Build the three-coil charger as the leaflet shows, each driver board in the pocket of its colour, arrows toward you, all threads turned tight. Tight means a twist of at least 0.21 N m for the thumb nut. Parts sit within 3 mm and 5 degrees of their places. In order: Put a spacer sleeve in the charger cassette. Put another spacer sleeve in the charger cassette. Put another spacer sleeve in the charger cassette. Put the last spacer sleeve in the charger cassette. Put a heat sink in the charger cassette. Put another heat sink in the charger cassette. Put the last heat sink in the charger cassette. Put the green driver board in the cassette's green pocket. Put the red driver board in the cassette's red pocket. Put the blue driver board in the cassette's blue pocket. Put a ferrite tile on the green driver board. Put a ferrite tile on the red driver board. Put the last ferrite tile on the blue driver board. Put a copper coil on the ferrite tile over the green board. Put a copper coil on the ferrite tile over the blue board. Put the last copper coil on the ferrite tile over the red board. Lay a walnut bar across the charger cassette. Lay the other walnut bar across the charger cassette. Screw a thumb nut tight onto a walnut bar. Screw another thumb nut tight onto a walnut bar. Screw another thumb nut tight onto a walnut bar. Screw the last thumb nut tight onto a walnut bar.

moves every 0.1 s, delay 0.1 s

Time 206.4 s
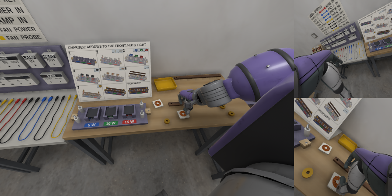C549 R539611333503600496479505598012t517528604i518565604m507544564r490542556e608528300 L404532217500600500553500415096t515512623i521394624m504394625r487393622e417530138 E468549

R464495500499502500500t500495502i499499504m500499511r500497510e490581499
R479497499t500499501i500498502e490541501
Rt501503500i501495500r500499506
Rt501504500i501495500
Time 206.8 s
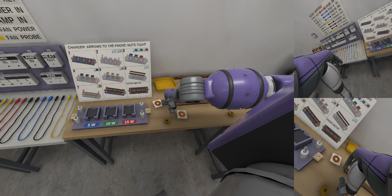C549 R527609332504600495481506598013t517526606i518564608m507543574r490540565e605549300 L404531217500600500553500415096t515512623i521394624m504394625r487393622e417530138 E468549

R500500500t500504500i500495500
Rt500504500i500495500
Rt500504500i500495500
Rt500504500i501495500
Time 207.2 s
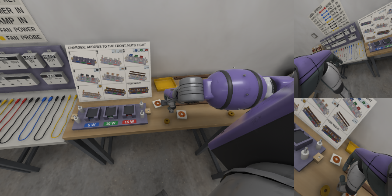C549 R527609332504600495481506598005t517531606i518558608m507543575r490540566e605549300 L404532217500600500553500415096t515512623i521394624m504394625r487393622e417530138 E468549

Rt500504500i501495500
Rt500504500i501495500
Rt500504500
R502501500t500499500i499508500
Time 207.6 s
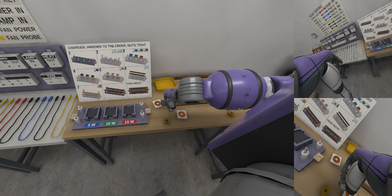C549 R527609332503600495481506598000t517535606i519552608m507544575r490540566e605549300 L404532217500600500553500415096t515512623i521394624m504394625r487393622e417530138 E468549

R508504500501502500500t500492501i498515500
R515507499501505500500t499487500i497518499
R517508499501506501500t499484500i498518499
R518508500502506501500t498485502i498515502
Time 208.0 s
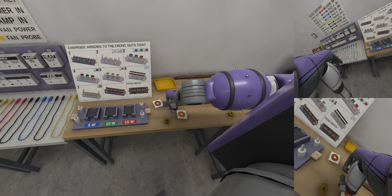C549 R531611332503600496485505599015t517526607i517568608m507544575r490540566e607542299 L404532217500600500553500415096t515512623i521394624m504394625r487393622e417530138 E468549

R518508499502505501500
R518508499501505501500t499495502i499504502
R518509499501506501500
R518509500502506500500
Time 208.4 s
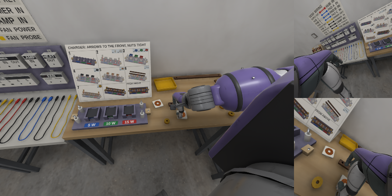C549 R539615332501600498494502600033t515514609i516580610m507544575r490540566e608532299 L404532217500600500553500415096t515512623i521394624m504394625r487393622e417530138 E468549

R518508500502506500500
R516507499501505501500
R509504500
R503502500500501500500
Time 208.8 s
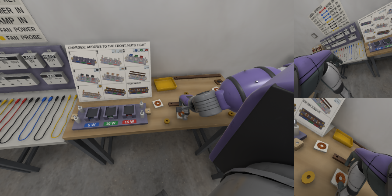C549 R546618332500600500501500600033t515514609i515580610m507544575r490540566e608527300 L404532217500600500553500415096t515512623i521394624m504394625r487393622e417530138 E468549

hold
hold
R499507500500501500500
R499515500
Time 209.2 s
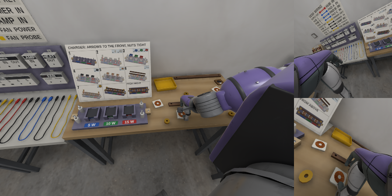C549 R546619332500600500502500600033t515514609i515580610m507544575r490540566e608529299 L404532217500600500553500415096t515512623i521394624m504394625r487393622e417530138 E468549

R499516500
R500513500t501502498i501497498
R500508500t501504497i501495497
R500505500t501505498
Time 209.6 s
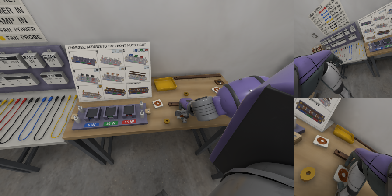C549 R546625332500600500503500600031t516515608i516578609m507544575r490540566e608536298 L404532217500600500553500415096t515512623i521394624m504394625r487393622e417530138 E468549

R500503500t500504499i500496500
Ri500498500m500500499
Rt500507498i501494498m500500497r500500498
Rt501511498i502490497r500500497
Rt501512497i502488496m500500497r500500497
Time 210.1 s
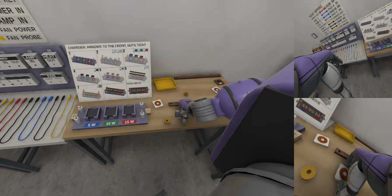C549 R546626332500600500503500600028t516518607i516577608m507544573r490540565e609537298 L404532217500600500553500415096t515512623i521394624m504394625r487393622e417530138 E468549

Rm500500497r500500497
Rm500500497r500500497
Rm500500497r500500497
R500500500
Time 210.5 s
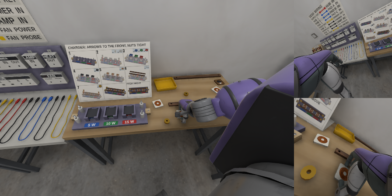C549 R546626332500600500503500600028t517518607i516577608m507544569r490540561e608537298 L404532217500600500553500415096t515512623i521394624m504394625r487393622e417530138 E468549

R499489500m500500497r500501497
R496476501499500499500
R486466501499499499500m500500497r500501498
R474462500498498499500
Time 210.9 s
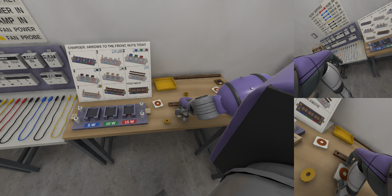C549 R544619332501600499503501600028t517518607i516577608m507544566r490541557e608531299 L404532217500600500553500415096t515512623i521394624m504394625r487393622e417530138 E468549

R463470500498498499500m500501498r500501499
R456482499498498499500
R451490499498498499500e461587507
R447495499498498499500e445572515
